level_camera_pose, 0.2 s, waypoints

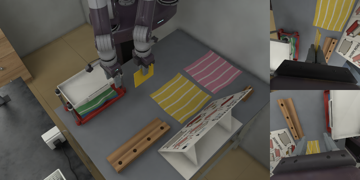R -158 817 674, 0 100 -1, -64 1 77, 57. L -21 844 742, -1 100 0, 66 0 -75, 8. Base. Camera 1122, -6 80 60, 100 8 0
R460704418500600499436501577057 L495711435499600500566500425008 B500500500

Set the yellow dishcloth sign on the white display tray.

R460704418501600500436501577057 L494711435500600500566500425008 B477455499
